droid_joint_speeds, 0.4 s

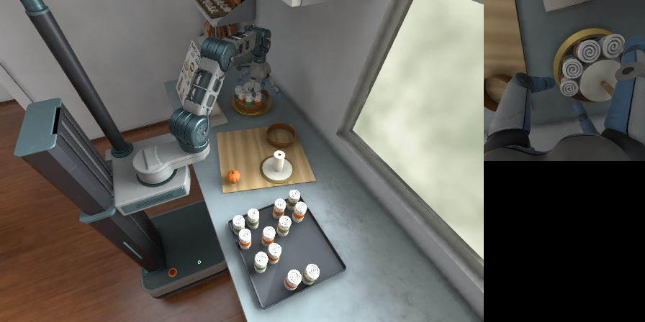R joints -3 -33 40 67 0 72 2, 617 292 966, 1 1 -100, 83 56 1, 53, tips 0 -36 157, 122 0 140, 0 36 158, -123 0 139. Torso joints 589. Base. Camera 178 -647 1683, 21 59 -78, 93 -36 -2

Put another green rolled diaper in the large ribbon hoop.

[0.45, -0.26, -0.46, 0.72, 0.01, -0.25, -0.30, 0.66, 0.000, 0.000, 0.000, 0.000, 0.000, 0.000, 0.000, 0.000, 0.000, 0.000, 0.000, 0.000, 0.000, 0.000, 0.000, 0.000]
